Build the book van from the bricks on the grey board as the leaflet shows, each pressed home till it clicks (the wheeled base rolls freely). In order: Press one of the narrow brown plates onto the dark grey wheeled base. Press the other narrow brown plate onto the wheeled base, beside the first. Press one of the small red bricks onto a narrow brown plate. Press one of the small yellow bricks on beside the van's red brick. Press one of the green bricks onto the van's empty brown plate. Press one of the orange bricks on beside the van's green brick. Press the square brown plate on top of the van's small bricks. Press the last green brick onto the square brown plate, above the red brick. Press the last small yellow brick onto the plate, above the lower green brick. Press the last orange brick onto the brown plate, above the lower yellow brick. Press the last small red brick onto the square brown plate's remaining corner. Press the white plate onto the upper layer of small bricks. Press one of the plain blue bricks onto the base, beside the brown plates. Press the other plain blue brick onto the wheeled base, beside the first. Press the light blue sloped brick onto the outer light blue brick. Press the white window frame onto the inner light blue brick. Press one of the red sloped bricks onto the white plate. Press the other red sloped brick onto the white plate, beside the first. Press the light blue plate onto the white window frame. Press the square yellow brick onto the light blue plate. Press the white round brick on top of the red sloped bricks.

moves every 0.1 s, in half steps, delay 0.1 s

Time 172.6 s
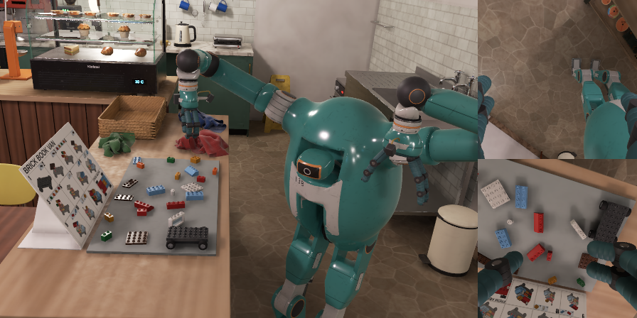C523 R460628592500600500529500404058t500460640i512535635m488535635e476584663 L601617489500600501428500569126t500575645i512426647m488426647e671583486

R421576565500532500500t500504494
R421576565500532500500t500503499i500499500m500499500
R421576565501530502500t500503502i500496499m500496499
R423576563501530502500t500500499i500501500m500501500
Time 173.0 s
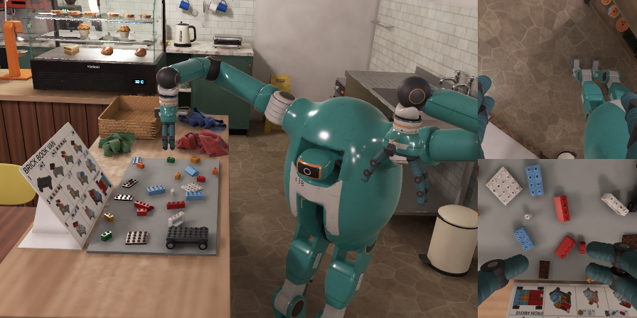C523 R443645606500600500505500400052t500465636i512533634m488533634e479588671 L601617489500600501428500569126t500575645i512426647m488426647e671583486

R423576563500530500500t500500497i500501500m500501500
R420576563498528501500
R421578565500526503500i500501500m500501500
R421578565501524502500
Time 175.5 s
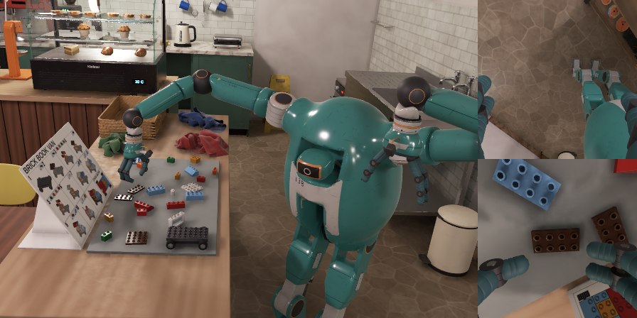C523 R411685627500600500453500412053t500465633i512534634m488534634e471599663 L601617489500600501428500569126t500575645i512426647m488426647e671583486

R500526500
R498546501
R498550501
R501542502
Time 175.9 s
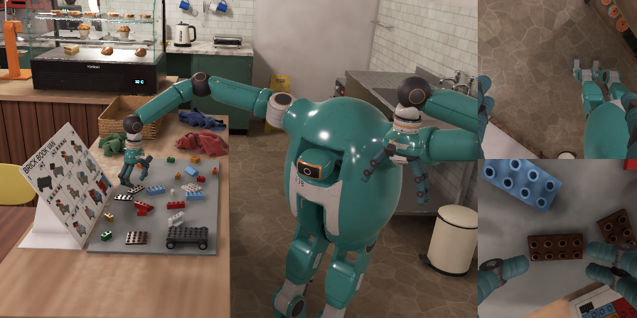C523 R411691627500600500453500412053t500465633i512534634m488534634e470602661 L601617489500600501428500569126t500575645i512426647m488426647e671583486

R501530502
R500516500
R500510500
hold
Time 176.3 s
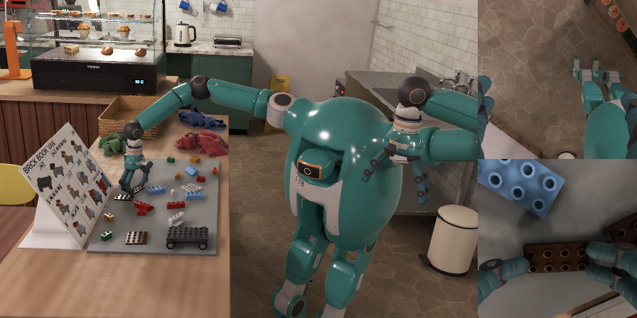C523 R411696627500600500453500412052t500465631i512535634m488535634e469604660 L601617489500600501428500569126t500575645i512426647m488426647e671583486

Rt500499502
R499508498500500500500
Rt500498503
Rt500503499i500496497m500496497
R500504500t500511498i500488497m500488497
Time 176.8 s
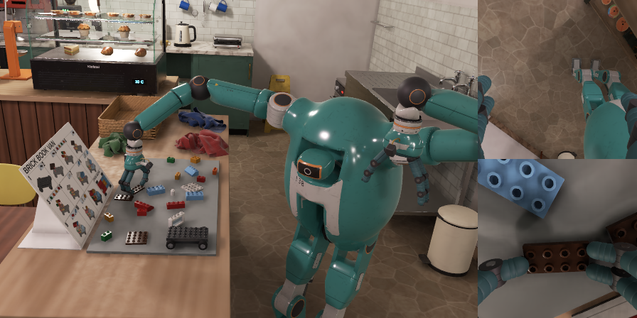C523 R411696627500600501452501412053t500465632i512534634m488534634e469605660 L601617489500600501428500569126t500575645i512426647m488426647e671583486

R500500500t500503500i500498500m500498500
Rt500504500i500497500m500497500
Rt500505499i500496500m500496500
Ri500496499m500496499
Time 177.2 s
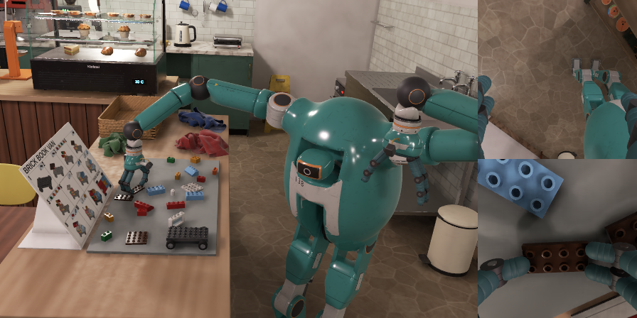C523 R411696627500600500453500412051t500466632i512534633m488534633e469604660 L601617489500600501428500569126t500575645i512426647m488426647e671584486

R500500500
hold
hold
R500496500
R502488499e502488499
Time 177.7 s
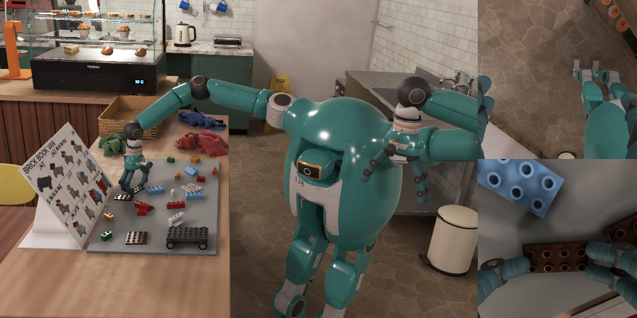C523 R411696627500600500453500412050t500466632i512534634m488533634e469604660 L601617489500600501428500569126t500575645i512426647m488426647e671583486

R504476492500502500500
R511464481500506500500
R523462459500512500500
R538464435500516500500
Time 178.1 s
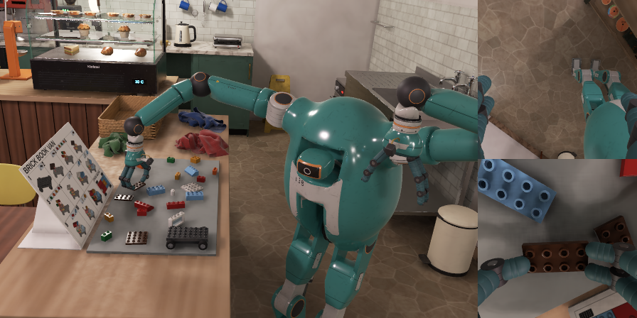C523 R414689622500600500448500414050t500466632i512533634m488533633e470600661 L601617489500600501428500569126t500575645i512426647m488426647e671583486

R549470416499524498500
R556474406499530498500
R557480402502534499500
R559484400502538499500e488488456
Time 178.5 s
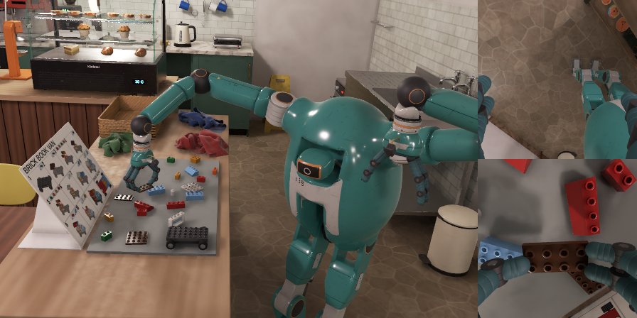C523 R425683603500600500431500427050t500466632i512533634m488533633e469598656 L601617489500600501428500569126t500575645i512426647m488426647e671583486

R559488400499542498500e486488447
R557490402499544498500
R559494403500544500500
R559494400500542500500
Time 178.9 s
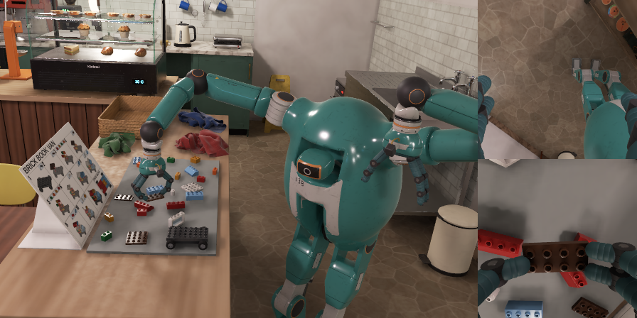C523 R438681580500600500412500453050t500466632i512533634m488533633e466596644 L601617489500600501428500569126t500575645i512426647m488426647e671583486

R557498402499542498500e492496425
R557500402499540498500
R559502400500536500500
R557504402500532500500
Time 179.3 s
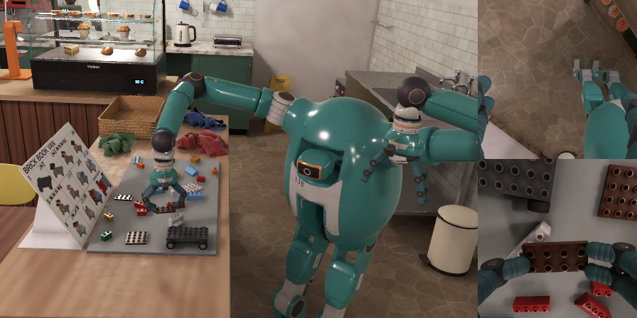C523 R450681561500600500403500478050t500466632i512533634m488533633e465596631 L601617489500600501428500569126t500575645i512426647m488426647e671584486

R550508415500524500500
R541510429500518500500e511504433
R529512452499512498500
R518514471499506498500
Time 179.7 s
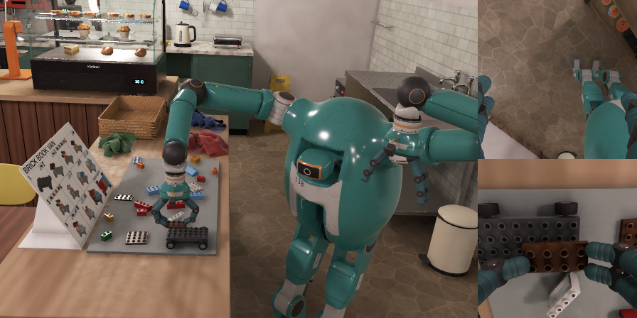C523 R461683542500600500400500495050t500466632i512533634m488533633e467597611 L601617489500600501428500569126t500575645i512426647m488426647e671584486

R507510487
R502502496498500501500
hold
hold
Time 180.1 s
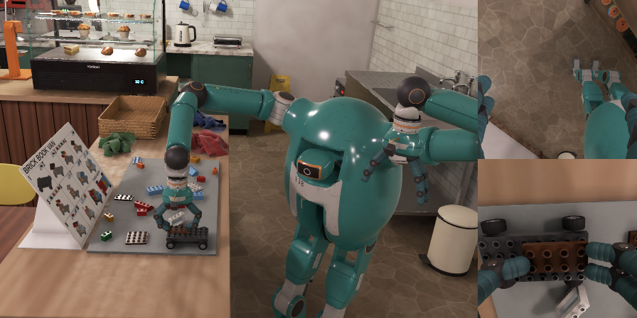C523 R462684540500600500400500496050t500466632i512533634m488533633e468598610 L601617489500600501428500569126t500575645i512426647m488426647e671584486

R494510499
R490520497500502500500
R493518498
R497510500
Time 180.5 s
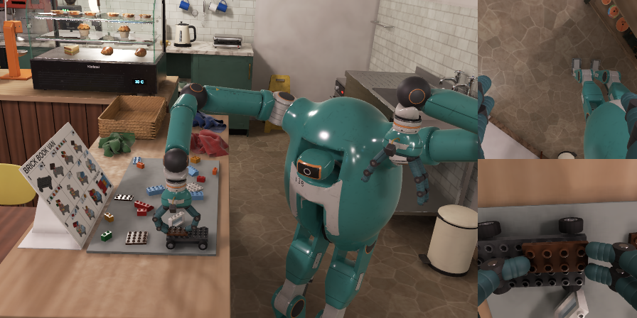C523 R461687540500600500400500497050t500466632i512533634m488533633e467600609 L601617489500600501428500569126t500575645i512426647m488426647e671584486

R500504500
hold
hold
R500502500
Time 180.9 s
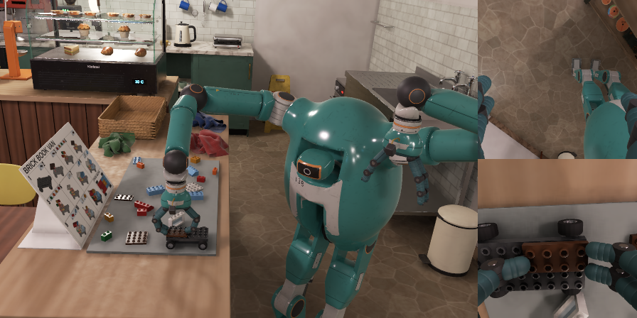C523 R461687540500600500400500497050t500466632i512533634m488533633e467601609 L601617489500600501428500569126t500575645i512426647m488426647e671584486

R500506500
R500514500
R500524500
R500530500
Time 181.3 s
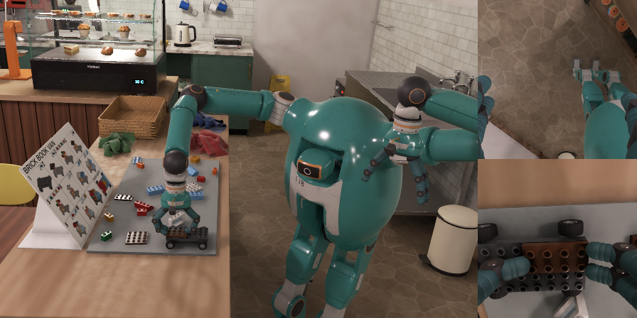C523 R460688540500600499400500497051t500466631i512534633m488534633e467601609 L601617489500600501428500569126t500575645i512426647m488426647e671583486

R500534500
R500530500
hold
hold
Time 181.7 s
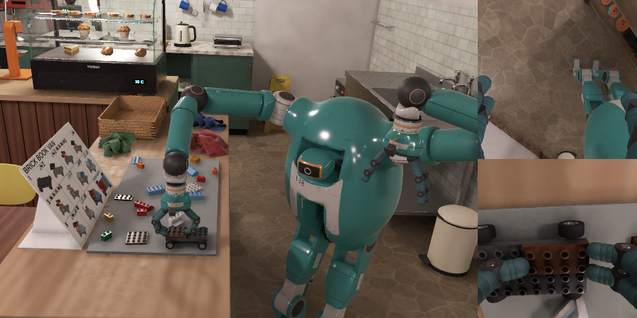C523 R460689540500600499400500497051t500466629i512534632m488534632e467602609 L601617489500600501428500569126t500575645i512426647m488426647e671583486

hold
hold
hold
R503514500t500504501i500496501m500496501
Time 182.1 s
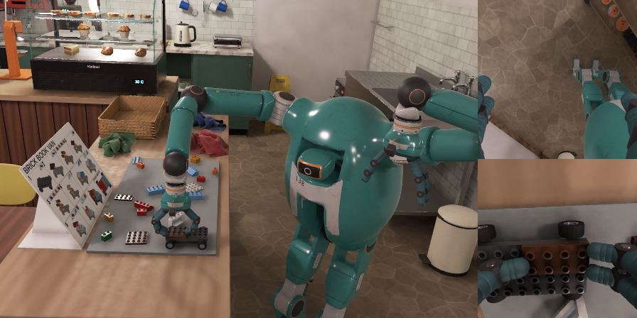C523 R460689540500600499400500497051t500466629i512534632m488534632e467602609 L601617489500600501428500569126t500575645i512426647m488426647e671584486

R502502499t500501500i500499500m500499500
R500496500t500499500i500501501m500501501
R498492501t500499501i500502501m500502501
R492480509499494498500
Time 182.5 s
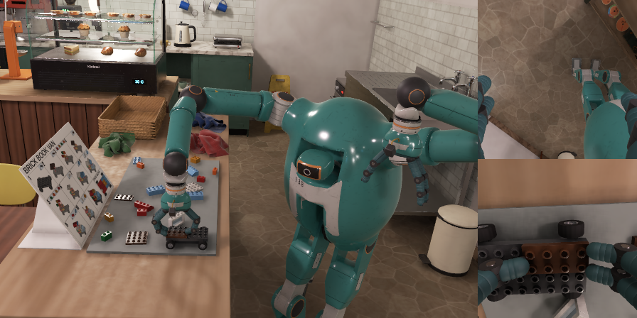C523 R460688540500600500400500497053t500465630i512535633m488535633e467601609 L601617489500600501428500569126t500575645i512426647m488426647e671584486

R483472521499482498500i500500501m500501501e499480524
R463478544500462500500t500500502m500500501
R447486565500440500500m500499501
R443494573500424500500
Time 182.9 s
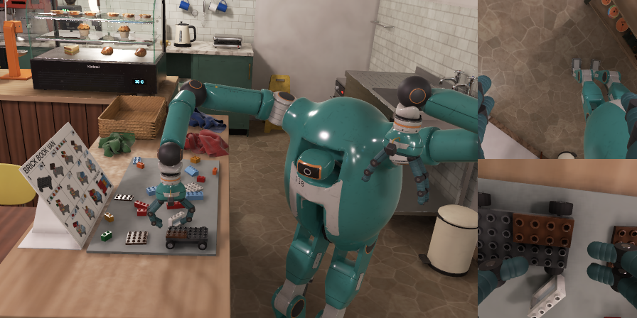C523 R453683549501600499405500469054t500465632i512535634m488535634e466599619 L601617489500600501428500569126t500575645i512426647m488426647e671584486

R443498573500414500500
R446500568501408502500e497502551
R449500561501408502500e499500544
R452502558500408500500e501504540
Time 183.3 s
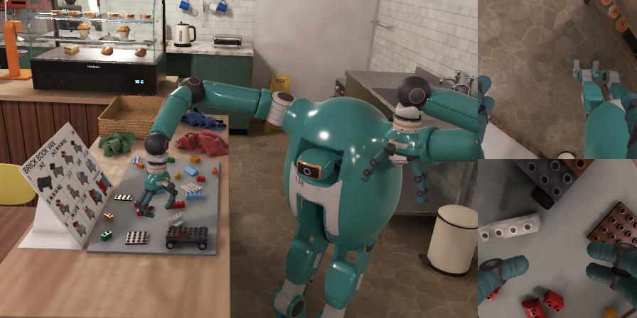C523 R441682564500600500445500417053t500465633i512535634m488535634e465599631 L601617489500600501428500569126t500575645i512426647m488426647e671583486

R454504559500408500500e500508538
R452502555500408503500e501506537
R455508556501408502500e501510530
R454502554500408500500e503506530
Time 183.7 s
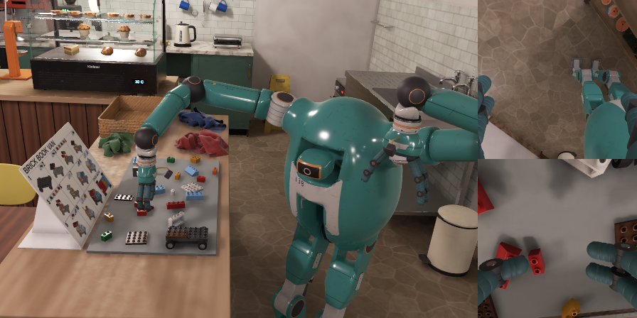C523 R432683576500600500503500400053t500465633i512535634m488535634e465601637 L601617489500600501428500569126t500575645i512426647m488426647e671584486

R453502557500408500500e503508530
R453506560501408502500e503508526
R450504562500408503500e503508526
R445504566500408503500e503510523
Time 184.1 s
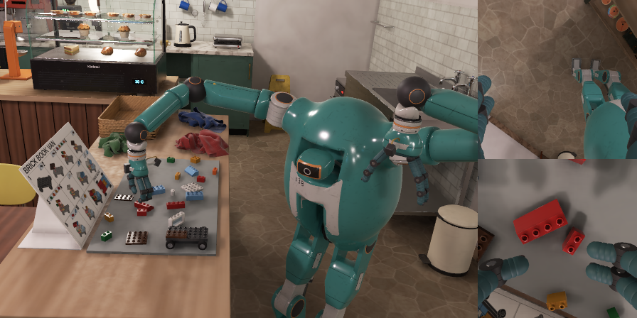C523 R420683590500600500572500431053t500465633i512535634m488535634e465603645 L601617489500600501428500569126t500575645i512426647m488426647e671583486

R442506571501410502500e501512517
R443506570500422500500
R447506565500436500500
R457502549501456502500
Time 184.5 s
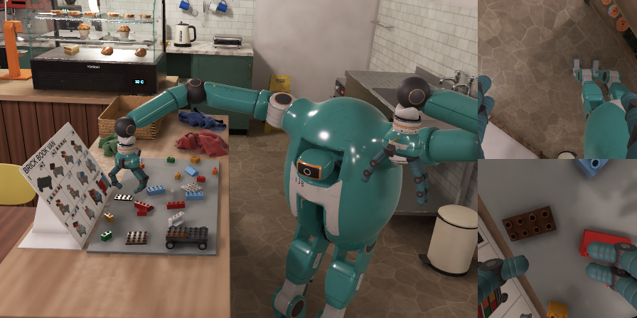C523 R408684606500600499598499483053t500465633i512535634m488535634e465606648 L601617489500600501428500569126t500575645i512426647m488426647e671584486

R475504533501476502500
R488502514501490502500
hold
R500502500
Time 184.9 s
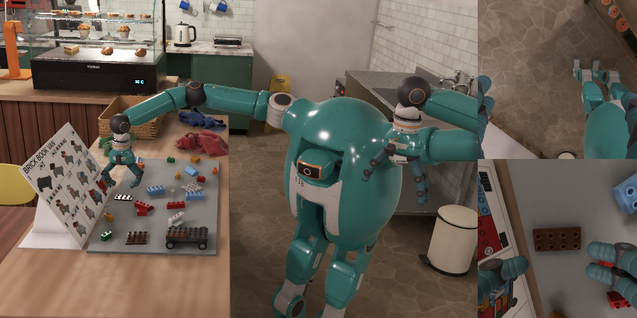C523 R404684610500600500600500494053t500465633i512535634m488535634e465607648 L601617489500600501428500569126t500575645i512426647m488426647e671584486

R500502500500500500500
hold
R500504500
R503526500
R504548502
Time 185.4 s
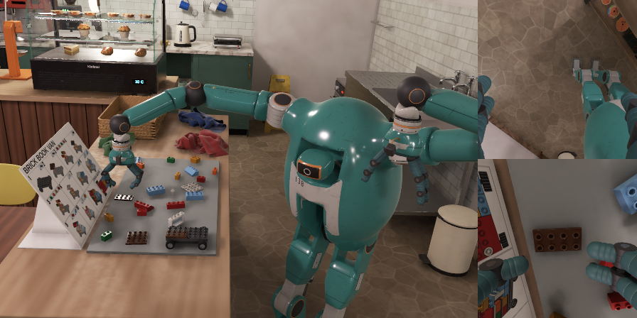C523 R404687610500600500600500494053t500465633i512535634m488535634e465608648 L601617489500600501428500569126t500575645i512426647m488426647e671584486

R504552502
R500542500
R500528500
R500516500
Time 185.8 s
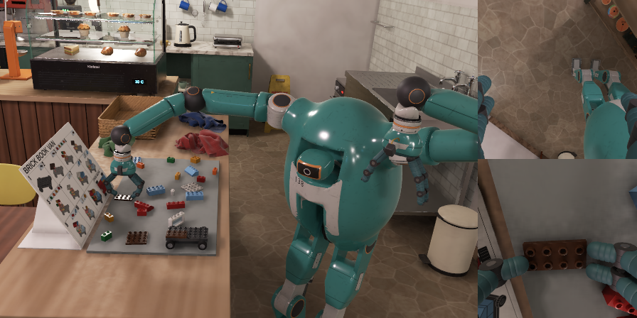C523 R404696611500600500600500494053t500465632i512535634m488535634e465613647 L601617489500600501428500569126t500575645i512426647m488426647e671584486

R502508499
R503508500t500499501
hold
Rt500499502
Rt500503499i500495497
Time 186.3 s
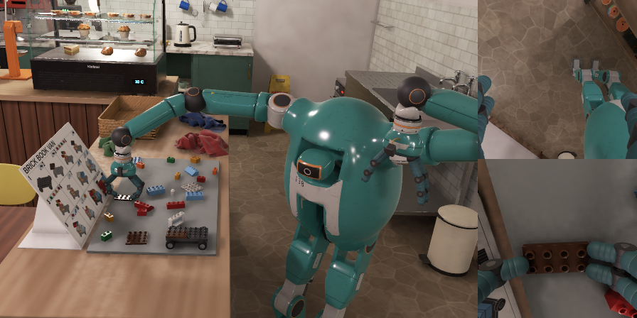C523 R404696611499600500600501494052t500465631i512534633m488535634e465613647 L601617489500600501428500569126t500575645i512426647m488426647e671584486

R502504499t500511498i500488497
R502500499t500502500i500499500m500498499
Rt500504500i500497500m500496499
Ri500496499
Rt500505499m500496499
Ri500496499
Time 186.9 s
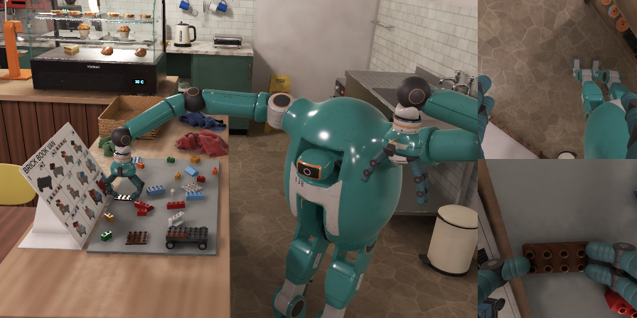C523 R404696610500600500600500494050t500466632i512533633m488533634e465613647 L601617489500600501428500569126t500575645i512426647m488426647e671584486

R501500502
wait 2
R500496500
R502488499500502500500
R505474493500510500500e501478502
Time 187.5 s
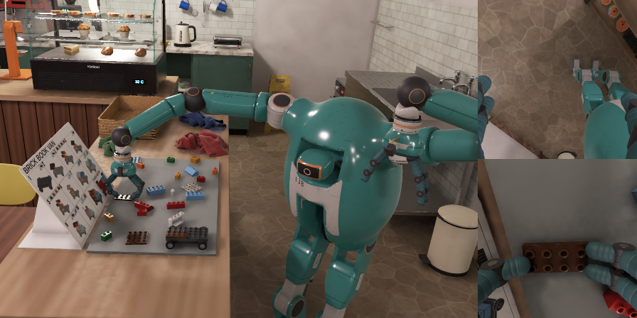C523 R405696611500600500600500494050t500466632i512533633m488533634e465612647 L601617489500600501428500569126t500575645i512426647m488426647e671584486

R513462485500522500500
R533458464499542498500
R549462446499562498500
R556470438500576500500
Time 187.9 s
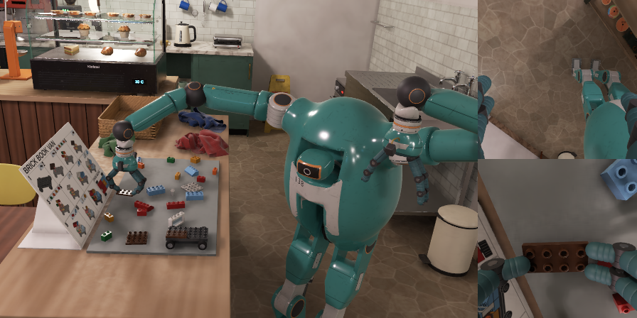C523 R410687605500600500595500470050t500466632i512533633m488533634e466605649 L601617489500600501428500569126t500575645i512426647m488426647e671584486

R556478438500586497500
R553484441500590497500e500480484
R551488442499590498500e499482483
R549490446500592500500e499486483
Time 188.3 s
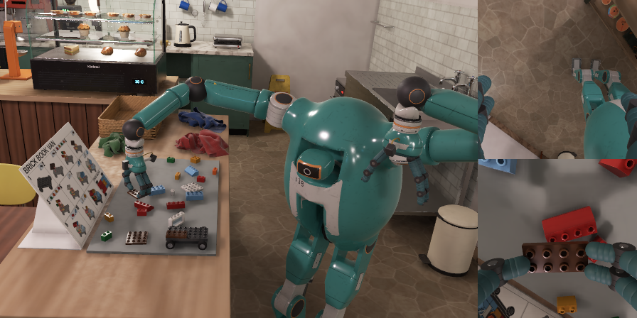C523 R422683591500600500558500419050t500466632i512533633m488533634e466601647 L601617489500600501428500569126t500575645i512426647m488426647e671583486

R547492450502592499500e498490478
R547492450500590497500t500505498m500497500e498492478
R546494449499590498500e497490474
R546498449499592498500e498490471
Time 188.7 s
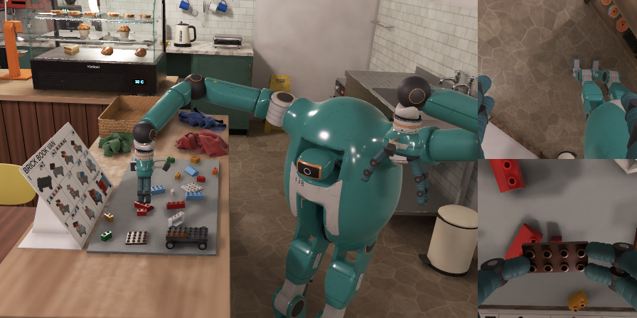C523 R432681580500600500493500400050t500466632i512534633m488533634e465599641 L601617489500600501428500569126t500575645i512426647m488426647e671583486

R548496447499592498500
R549496446500590500500
R551500445502590499500
R554502440500592497500e500492452
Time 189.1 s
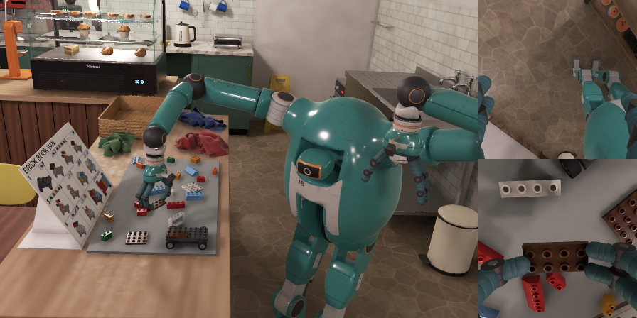C523 R443680568500600500431500427050t500466632i512534634m488533634e465598633 L601617489500600501428500569126t500575645i512426647m488426647e671583486

R559504436499590498500
R559506436500578500500
R554510442500562500500
R539514456500542500500
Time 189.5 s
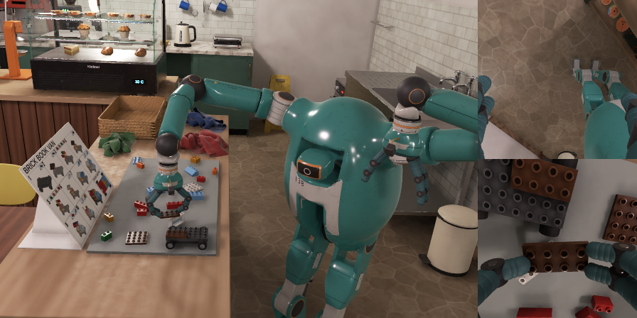C523 R456681554500600500402500481050t500466632i512534634m488533634e466597622 L601617489500600501428500569126t500575645i512426647m488426647e671583486

R525514473500526500500
R511510489
hold
R500500500
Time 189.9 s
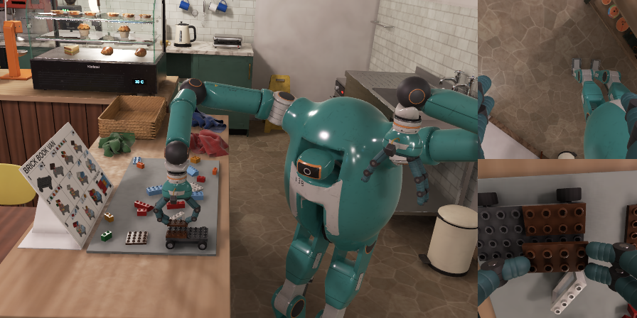C523 R460684549500600500400500498050t500466632i512534634m488533634e466598618 L601617489500600501428500569126t500575645i512426647m488426647e671583486

hold
R500502500
R499512498502500499500
R499522498504498499500
R499518498
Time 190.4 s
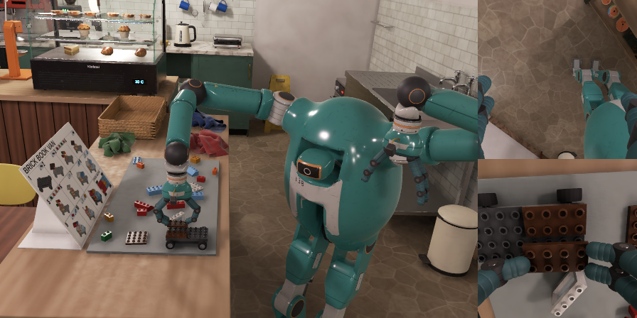C523 R460685548500600501400500497050t500466632i512534634m488533634e466600616 L601617489500600501428500569126t500575645i512426647m488426647e671583486

R499510496
hold
hold
hold
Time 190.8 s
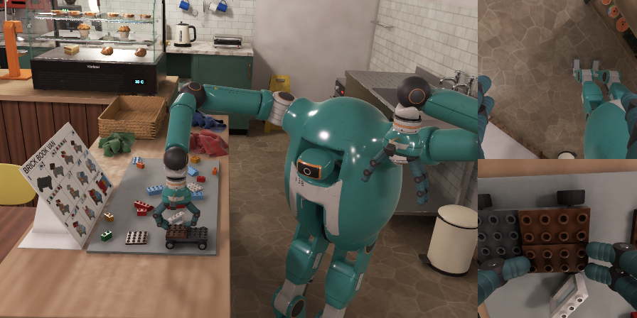C523 R460687548500600502400500497050t500466631i512534634m488533634e466600615 L601617489500600501428500569126t500575645i512426647m488426647e671583486

R500504500
R500506500i500495498m500498500
R500516500
R500524500
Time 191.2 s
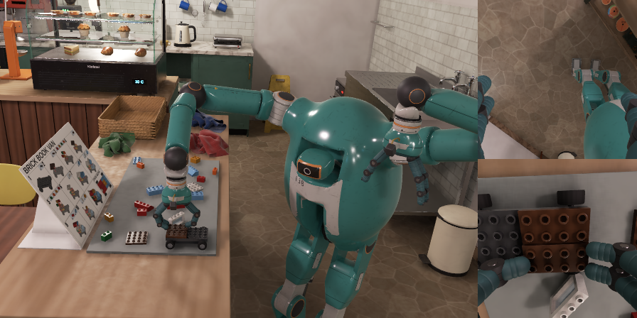C523 R460688548500600502400500497050t500466631i512534633m488534634e466601615 L601617489500600501428500569126t500575645i512426647m488426647e671583486

R501530502e499508493
R501534502i500495499m500496499
R501530502
hold
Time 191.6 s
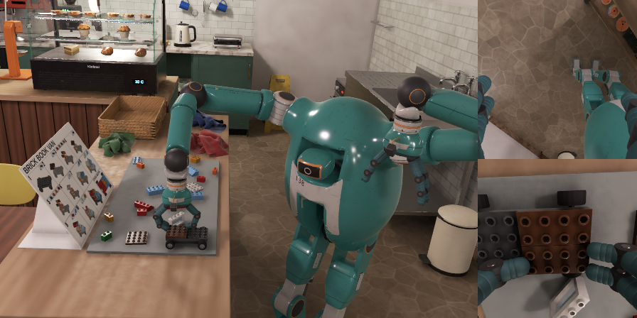C523 R460689548499600501400499497051t500466629i512534632m488534632e466601615 L601617489500600501428500569126t500575645i512426647m488426647e671583486

R498528501
hold
Rt500503502i500496501m500497501
hold
